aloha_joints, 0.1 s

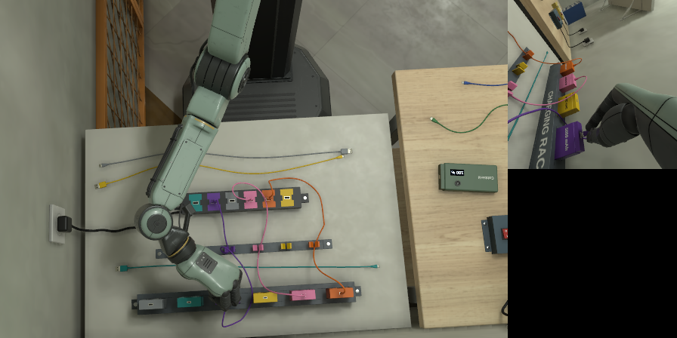R joints 28 24 63 65 -70 -115, 720 -110 973, 59 11 -80, 35 86 38, 0, tips 12 47 149, 22 63 151, 8 53 82, -13 50 73. Torso joints 816. Base. Camera 686 -52 2269, -20 1 -98, 5 100 0
[0.483, 0.414, 1.104, 1.139, -1.213, -2.008, 0.00, 0.012, 0.047, 0.149, 0.022, 0.063, 0.151, 0.008, 0.053, 0.082, -0.013, 0.050, 0.073, 0.816, 0.000, 0.000, 0.000]

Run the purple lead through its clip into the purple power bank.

[0.488, 0.427, 1.074, 1.148, -1.233, -2.039, 0.00, 0.020, 0.058, 0.147, 0.024, 0.054, 0.148, 0.008, 0.053, 0.080, -0.013, 0.050, 0.070, 0.816, 0.000, 0.000, 0.000]
